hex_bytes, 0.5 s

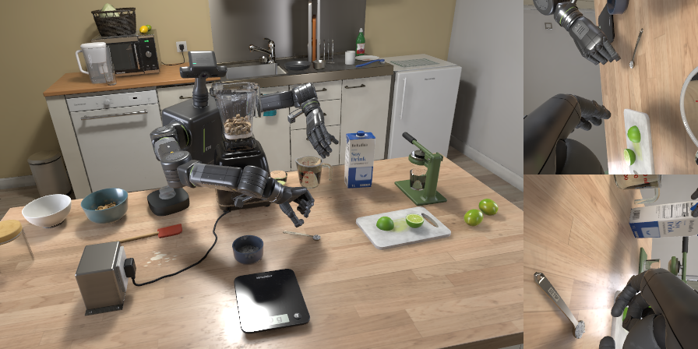R 97 666 992, 57 76 -30, 44 2 90, 13, tips 17 26 106, 18 65 107, 6 44 73, -10 40 65, -21 40 59. L 203 555 1266, 64 69 -34, 47 0 88, 96, tips 15 12 123, 22 -105 124, 4 -106 125, -13 -107 122, -28 -105 102. Camera 1628, -2 45 89, 100 5 0

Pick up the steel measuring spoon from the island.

85682B8A77C87D880FD9E8017E08087F78308087FD7FF8117FE7F38147FF807812800800800800800800000800800800800800800800800800800800800800800800
